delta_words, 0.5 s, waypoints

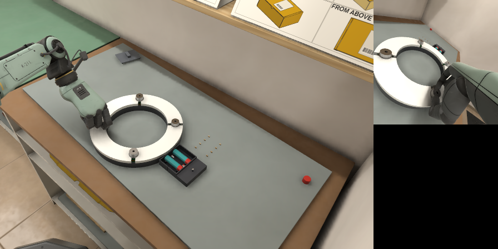R -253 703 665, 1 100 1, 78 0 -62, 10, tips 19 36 129, 23 75 132, 8 54 76, -14 51 67. Base. Camera 1510, 4 72 69, 100 -5 0

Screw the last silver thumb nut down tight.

R left 2 down 1 away 1 tipnear 1 cw 33 tipleft 1 close 10t505516493i503482490m500499501r500499501 B500500500
